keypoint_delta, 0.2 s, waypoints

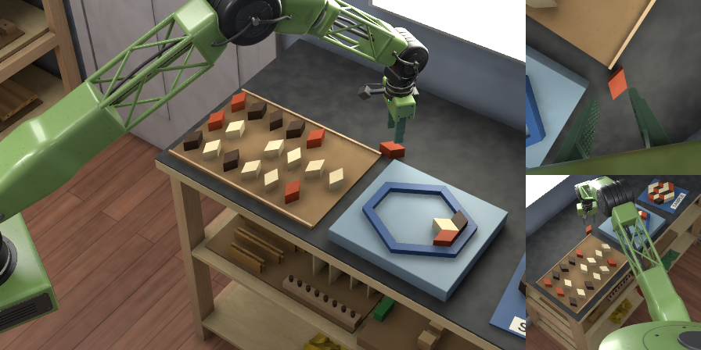R 265 1408 1546, 0 100 0, -18 0 98, 45. Base. Camera 1485, -3 70 71, 100 4 0

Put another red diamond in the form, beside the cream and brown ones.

R498503508501500499500500499 B500500500
